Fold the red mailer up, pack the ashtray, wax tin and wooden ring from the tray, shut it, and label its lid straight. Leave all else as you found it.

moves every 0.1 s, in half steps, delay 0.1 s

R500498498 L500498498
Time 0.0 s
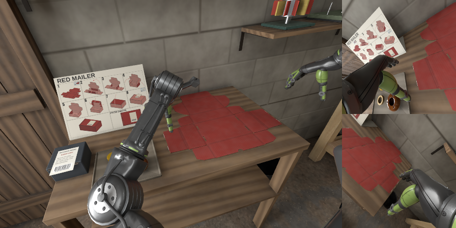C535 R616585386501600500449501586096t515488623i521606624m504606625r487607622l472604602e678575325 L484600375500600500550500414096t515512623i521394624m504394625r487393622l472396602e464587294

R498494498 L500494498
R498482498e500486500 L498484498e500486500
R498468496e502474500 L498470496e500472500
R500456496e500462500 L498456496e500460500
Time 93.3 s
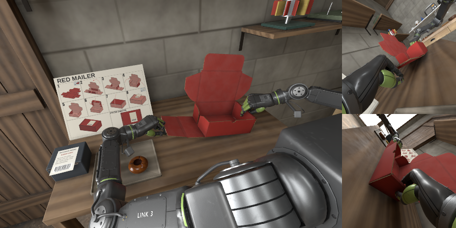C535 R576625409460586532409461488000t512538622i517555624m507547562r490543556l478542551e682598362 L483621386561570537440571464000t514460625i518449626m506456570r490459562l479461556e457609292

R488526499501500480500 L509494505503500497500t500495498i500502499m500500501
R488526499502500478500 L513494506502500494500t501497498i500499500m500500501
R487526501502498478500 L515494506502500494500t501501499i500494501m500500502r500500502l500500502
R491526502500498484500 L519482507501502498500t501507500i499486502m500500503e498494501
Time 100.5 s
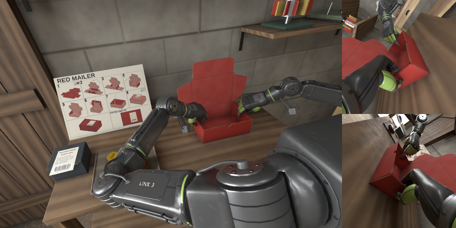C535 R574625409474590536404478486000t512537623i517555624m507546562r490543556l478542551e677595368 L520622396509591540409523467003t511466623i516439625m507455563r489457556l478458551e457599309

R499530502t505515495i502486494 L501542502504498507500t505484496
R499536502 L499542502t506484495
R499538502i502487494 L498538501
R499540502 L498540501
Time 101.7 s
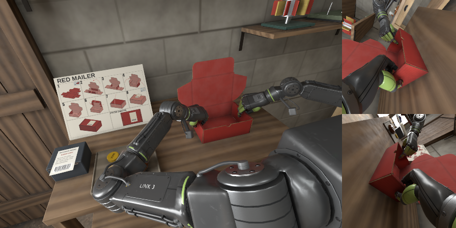C535 R574625409474589536404477486000t512537623i517555624m507547561r490543556l478542551e677595368 L521623396505592539408520466006t510467623i515438625m507454562r489457556l478458551e457599310

L498506508465504507500i502513496
L498498508465504507500t506489497i502512496
L500496506468502512500t505490498i502511497
L502494507470500519500t502493498i501507498
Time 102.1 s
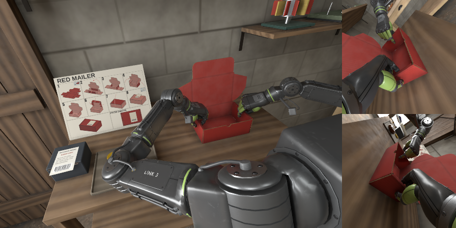C535 R573625409474590536404477486000t512537623i517555624m507547561r490543556l478542551e677595368 L521623397500599516406506466007t512468624i516438625m507455563r489457556l478458551e461595321

L505492505473500524500t500498500i500502500
L507494506475500524500t499501500i500499500
L508494508475498524500i500499500
L506496508479498523500t499499499
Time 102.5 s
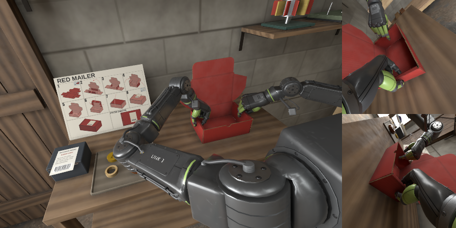C535 R573625409474589536404477486000t512537623i517555624m507547561r490543556l478542551e677595368 L522622397483599497407483466011t512471624i515436626m507455563r489457556l478458551e468589333

L503498505488500513500
L499500504496500505500
Lt500495499i500502499
L498500501500500500500i500503499
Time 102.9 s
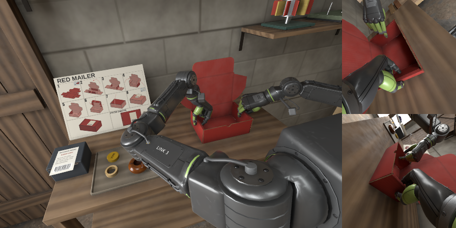C535 R573625409474589536404477486000t512537623i517555624m507547561r490543556l478542551e677595368 L522621397477597492409476467012t511472624i515435625m507455563r489457556l478458551e470587336

Lt500495499
Lt504496499i500503499m500501505r500502505l501502504
L499502504499500502500t505484496i502515496m500502510r501502508l501503507
L501502504496500505500t506471490i505527489m500501506r501501505l501502504
L501500502496500505500t506464484i506533484m500500499r500499499l501500500
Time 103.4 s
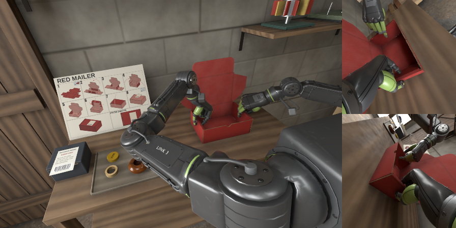C535 R573625409474589536404477486000t512537623i517555624m507547561r490543556l478542551e677595368 L522621397475597491409474467006t513470624i516440624m507457571r490459563l479461557e471587337

Lt506465484i506528486m500500497r500500497
L500500500503500490500t506464484i505529486m500500497r500500497l501499498
L496500499508500477500t505464484m500500497r500499497l500499498e476512473
L492500498511500468500i506528486r500499497l500500498
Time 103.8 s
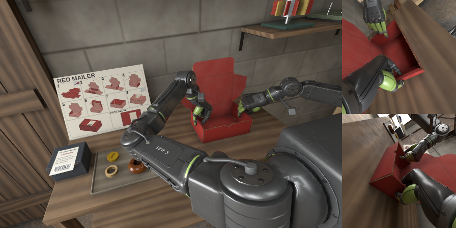C535 R573625409474589536404477486000t512536623i517555624m507546561r490543556l478542551e677595368 L521621397482598493408481466004t513468624i516442624m507456566r490458559l479459554e468588334

L492498500512500464500m500500497l500500498
L492498500512500464500t506466484m500499498r499499498l500499498
L494500500512502464500
L494500500512502464500
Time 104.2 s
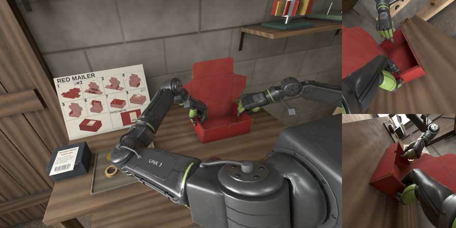C535 R573625409474590536404478486000t512536623i517555624m507547561r490543556l478542551e677595368 L520621396508600503406509466002t512466623i516442624m507455563r490457556l478459551e463594325

L494498500512500464500
L494500500514500462500t506470486
L496502501514500464500
L499502502509500474500
